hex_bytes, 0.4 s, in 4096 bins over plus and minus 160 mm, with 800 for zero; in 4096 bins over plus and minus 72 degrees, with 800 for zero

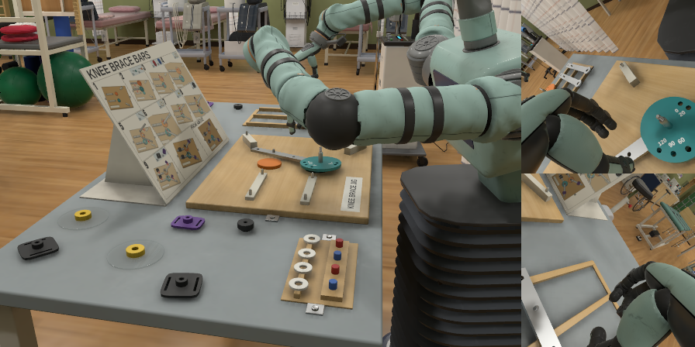R 122 313 1518, 0 100 0, -99 0 -16, 21, tips 13 16 90, 14 63 92, 5 37 63. L 79 322 1080, 3 100 -4, -54 -2 -84, 34, tips 13 -16 105, 18 -63 105, 3 -63 105. Base. Camera 432, 0 37 93, 100 1 0

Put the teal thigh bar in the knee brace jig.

800800800800800800BD380080080080080080080080080079371392C7FE8028B7946800800800800800800800800800800800800
